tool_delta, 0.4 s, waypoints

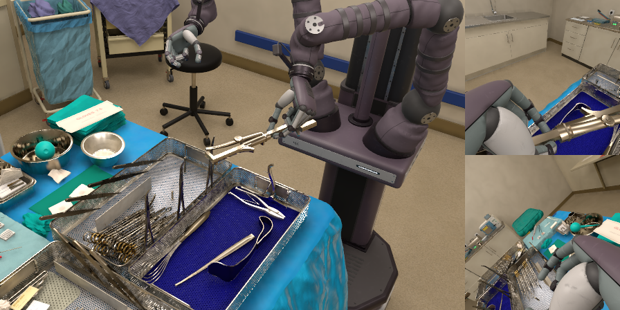R -101 637 1343, 30 33 -89, -95 17 -26, 26, tips 15 12 140, 15 71 141, 6 35 80, -9 32 70, -23 32 62. L 139 672 1034, -54 80 -25, -52 -9 85, 2, tips 14 -29 139, 15 -53 140, 7 -37 65, -9 -37 57, -23 -36 51. Camera 946, 3 59 81, 100 -5 0

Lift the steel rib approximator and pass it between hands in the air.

R507501498507494492500t500500500i500500500m500500500r500500499l500500500 L515570490483496530498t504467486i506533480m500500501r500500500l500501501
